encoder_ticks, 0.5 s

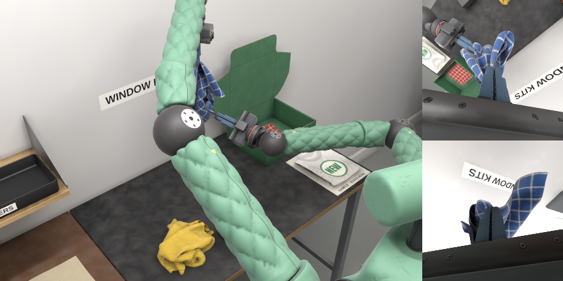R joints 77 48 -76 121 -13 -51 50, 843 -94 333, 92 34 19, -16 78 -60, 2. L joints 127 9 -105 54 125 -104 -10, 883 -33 550, 0 0 -100, 82 58 0, 2. Torso joints 556. Base. Camera -197 761 1223, 63 -50 -59, -63 -78 -2
2928,2594,1187,3429,1900,1468,2618,2,3493,2147,851,2666,3466,869,1936,2,556,0,0,2048

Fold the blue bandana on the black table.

2982,2612,1195,3433,2133,1468,2622,2,3489,2171,852,2688,3457,874,1934,0,562,0,0,2048
